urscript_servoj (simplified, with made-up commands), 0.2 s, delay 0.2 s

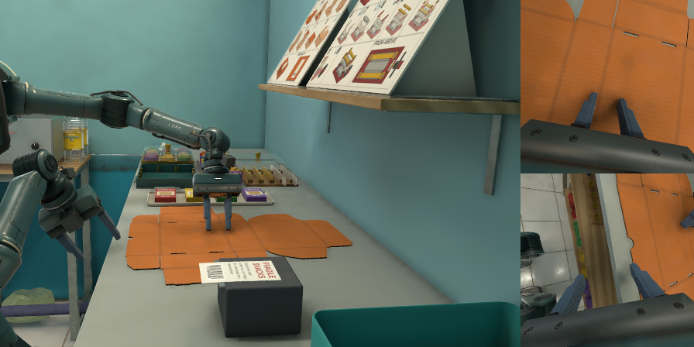R joints 26 25 -63 137 -164 95 -21, 327 -10 9, 46 33 -82, 87 2 49, 75. L joints 84 23 -97 60 -66 63 -60, 588 70 18, 1 -47 -88, -100 -2 0, 35. Torso joints 322. Base. Camera 460 -1040 361, 19 96 -19, 98 -19 4
right: servoj([0.4621, 0.4337, -1.0954, 2.3848, -2.8557, 1.6501, -0.3638])
right: rq_move(81)
left: servoj([1.4581, 0.3964, -1.6984, 1.0430, -1.1504, 1.0938, -1.0456])
left: rq_move(175)
set_torso([0.322])
set_base([0.000, 0.000, 0.0000])

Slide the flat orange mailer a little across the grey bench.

right: servoj([0.4604, 0.4358, -1.0951, 2.3809, -2.8552, 1.6438, -0.3652])
left: servoj([1.4505, 0.4000, -1.7332, 1.0846, -1.1514, 1.0468, -1.0207])
set_torso([0.323])
